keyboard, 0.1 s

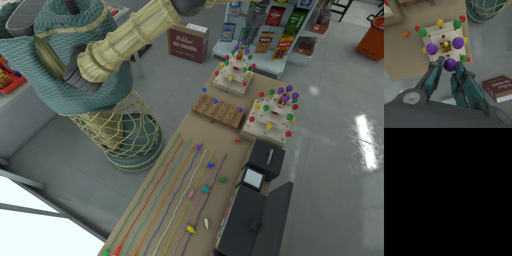R 319 609 936, -9 100 -1, -55 -4 84, 25. Base. Camera 1704, 2 86 51, 100 -2 0

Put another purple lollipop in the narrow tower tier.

> a1 f3 x3
